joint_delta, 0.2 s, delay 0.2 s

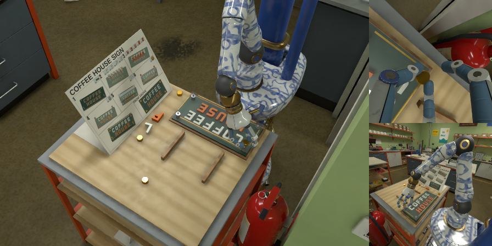R joints 37 15 51 126 28 37 -22, 418 178 86, 7 49 -87, 97 18 17, 32, tips 0 -22 150, 25 14 147, -19 7 146. Torso joints 485. Base. Camera 1220 398 1209, -53 -33 -79, -54 84 1

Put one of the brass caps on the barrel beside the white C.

R493505496493493502508484t500509497i500500500m512487492 B500500500
